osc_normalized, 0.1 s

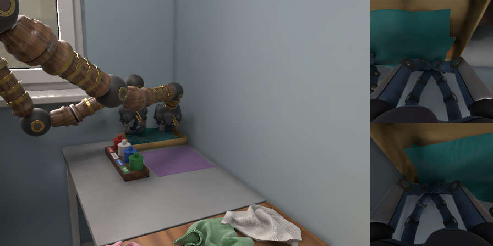R 892 214 840, 27 58 -77, -58 73 35, 8, tips 0 -15 175, 13 -2 174, -1 12 174, -12 0 173. L 725 251 839, 20 39 -90, -81 -45 -38, 6, tips 0 14 175, 12 2 175, -1 -11 174, -12 0 176. Base. Camera -47 -1023 1341, 63 72 -30, 76 -65 3

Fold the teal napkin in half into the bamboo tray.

[0.006, 0.021, -0.006, 0.017, -0.011, 0.001, 1.00, 0.000, 0.000, 0.000, 0.000, 0.000, 0.000, 0.000, 0.000, 0.000, 0.000, 0.000, 0.000, 0.004, 0.019, -0.002, 0.028, -0.007, 0.005, 1.00, 0.000, 0.000, 0.000, 0.000, 0.000, 0.000, 0.000, 0.000, 0.000, 0.000, 0.000, 0.000, 0.000, 0.000, 0.000]
